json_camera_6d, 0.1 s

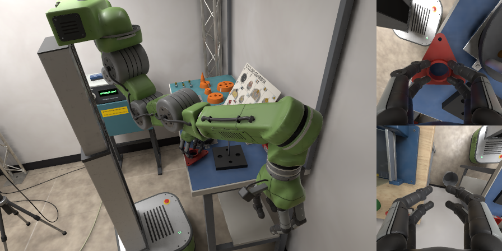R 192 206 519, 11 82 56, -38 -48 79, 25, tips 18 -20 146, 18 21 146, -18 21 146, -18 -20 147. L 23 125 1107, 10 82 56, 76 -43 49, 33, tips 19 23 146, 18 -25 146, -18 -25 146, -18 24 146. Base. Camera 759, -11 -82 -56
{"right": {"position": [0.192, 0.206, 0.519], "rotation": [-0.917, 0.297, -0.265, -0.384, -0.484, 0.786], "gripper": 0.025, "thumb": [0.018, -0.020, 0.146], "index": [0.018, 0.021, 0.146], "middle": [-0.018, 0.021, 0.146], "ring": [-0.018, -0.020, 0.147]}, "left": {"position": [0.023, 0.125, 1.107], "rotation": [-0.638, -0.384, 0.667, 0.764, -0.425, 0.486], "gripper": 0.033, "thumb": [0.019, 0.023, 0.146], "index": [0.018, -0.025, 0.146], "middle": [-0.018, -0.025, 0.146], "ring": [-0.018, 0.024, 0.146]}, "base": [0.000, 0.000, 0.000]}

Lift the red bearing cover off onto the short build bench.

{"right": {"position": [0.192, 0.206, 0.519], "rotation": [-0.917, 0.296, -0.266, -0.384, -0.485, 0.786], "gripper": 0.025, "thumb": [0.018, -0.020, 0.146], "index": [0.018, 0.021, 0.146], "middle": [-0.018, 0.021, 0.146], "ring": [-0.018, -0.020, 0.146]}, "left": {"position": [0.024, 0.134, 1.115], "rotation": [-0.638, -0.378, 0.671, 0.763, -0.426, 0.486], "gripper": 0.018, "thumb": [0.019, 0.006, 0.141], "index": [0.018, -0.001, 0.138], "middle": [-0.018, -0.001, 0.138], "ring": [-0.018, 0.001, 0.138]}, "base": [0.000, 0.000, 0.000]}
